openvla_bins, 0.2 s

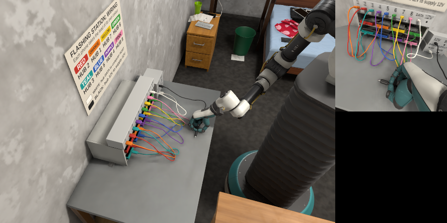R 140 99 1191, -16 89 42, -93 -28 24, 0, tips 18 37 107, 20 52 109, 6 44 63, -10 42 57, -22 41 51. Base. Camera 1768, 0 -65 -76

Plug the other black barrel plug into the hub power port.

128 123 123 128 129 129 0 128 128 128 128 128 128 128 128 128 128 129 127 128 128 128 128 128 128
